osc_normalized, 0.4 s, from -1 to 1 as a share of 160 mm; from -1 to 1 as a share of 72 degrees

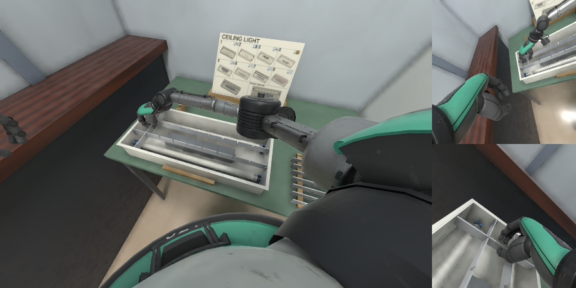R 622 75 99, 10 13 -99, 63 76 16, 14, tips 15 32 125, 24 62 125, 6 61 125, -10 40 66, -22 39 59. L 408 309 340, 0 0 -100, -94 35 0, 18, tips 15 -30 124, 24 -63 125, 6 -64 125, -10 -40 66, -21 -40 59. Base. Head -22 53. Camera 80 -28 592, 54 -23 -81, -38 -93 1

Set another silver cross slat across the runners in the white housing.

[0.003, 0.001, 0.296, 0.000, 0.000, 0.000, 0.71, 0.000, 0.000, 0.000, 0.000, 0.000, 0.000, 0.000, 0.000, 0.000, 0.000, 0.000, 0.000, 0.000, 0.000, 0.000, 0.000, 0.000, 0.000, 0.000, 0.000, 0.000, 0.62, 0.000, 0.000, 0.000, 0.000, 0.000, 0.000, 0.000, 0.000, 0.000, 0.000, 0.000, 0.000, 0.000, 0.000, 0.000, 0.000, 0.000, 0.000, 0.000, 0.000]
